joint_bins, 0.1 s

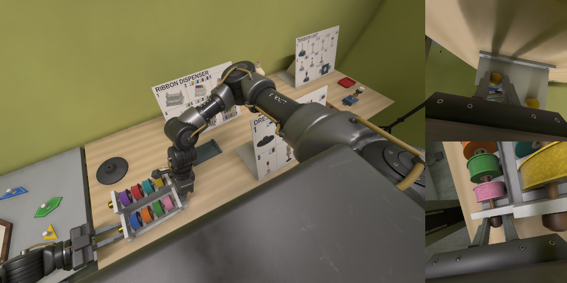R joints 79 8 -109 113 -56 -6 -81, 312 9 57, -26 27 -93, 96 6 -26, 26. L joints 10 72 -55 118 -28 19 25, 295 250 53, 8 -87 -50, 100 7 3, 25. Torso joints 784. Base. Camera 114 -31 668, 51 -25 -83, -44 -90 0

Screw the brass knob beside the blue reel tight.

128 128 128 128 128 128 128 29 110 127 126 128 162 129 81 28 128 128 128 128
